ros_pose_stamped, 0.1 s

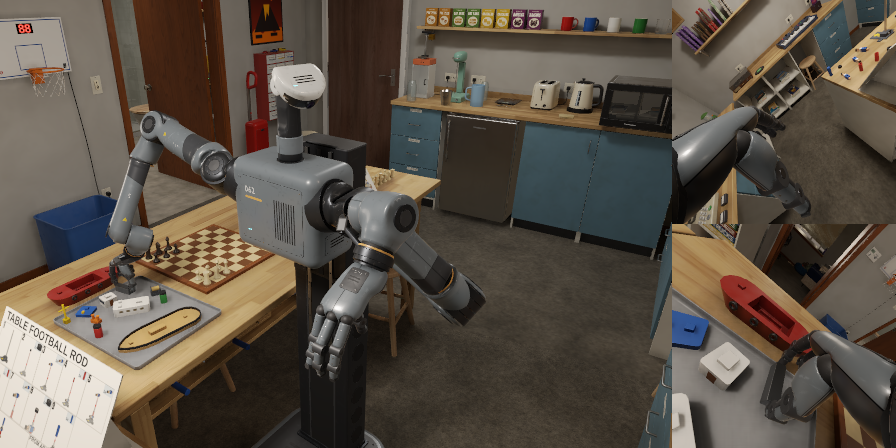R 225 -615 29, 0 -2 -100, 8 -100 2, 37, tips 16 8 124, 26 79 125, 6 44 70, -13 40 62. L 418 440 404, 0 0 -100, -100 0 0, 96, tips 17 13 122, 29 -106 123, 6 -107 125, -18 -107 121. Base. Camera 938 838 914, -72 -56 -42, -62 79 0
right_pose: {position: {x: 0.2245, y: -0.6147, z: 0.0290}, orientation: {x: 0.999, y: 0.040, z: -0.001, w: 0.008}}
right_gripper: {position: 0.0374}
right_thumb: {thumb_x: 0.0162, thumb_y: 0.0077, thumb_z: 0.1237}
right_index: {index_x: 0.0265, index_y: 0.0792, index_z: 0.1251}
right_middle: {middle_x: 0.0056, middle_y: 0.0441, middle_z: 0.0695}
right_ring: {ring_x: -0.0132, ring_y: 0.0402, ring_z: 0.0622}
left_pose: {position: {x: 0.4176, y: 0.4399, z: 0.4041}, orientation: {x: 0.707, y: -0.707, z: 0.000, w: 0.000}}
left_gripper: {position: 0.0960}
left_thumb: {thumb_x: 0.0169, thumb_y: 0.0126, thumb_z: 0.1220}
left_index: {index_x: 0.0291, index_y: -0.1060, index_z: 0.1235}
left_middle: {middle_x: 0.0056, middle_y: -0.1069, middle_z: 0.1246}
left_ring: {ring_x: -0.0180, ring_y: -0.1070, ring_z: 0.1210}
base: {forward: 0.0000, left: 0.0000, turn_left: 0.000}

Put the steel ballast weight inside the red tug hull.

right_pose: {position: {x: 0.2245, y: -0.6147, z: 0.0284}, orientation: {x: 0.999, y: 0.040, z: -0.001, w: 0.007}}
right_gripper: {position: 0.0220}
right_thumb: {thumb_x: 0.0177, thumb_y: 0.0208, thumb_z: 0.1227}
right_index: {index_x: 0.0255, index_y: 0.0661, index_z: 0.1230}
right_middle: {middle_x: 0.0056, middle_y: 0.0441, middle_z: 0.0680}
right_ring: {ring_x: -0.0132, ring_y: 0.0412, ring_z: 0.0604}
left_pose: {position: {x: 0.4177, y: 0.4397, z: 0.4042}, orientation: {x: 0.707, y: -0.707, z: 0.000, w: 0.000}}
base: {forward: 0.0001, left: 0.0000, turn_left: 0.001}
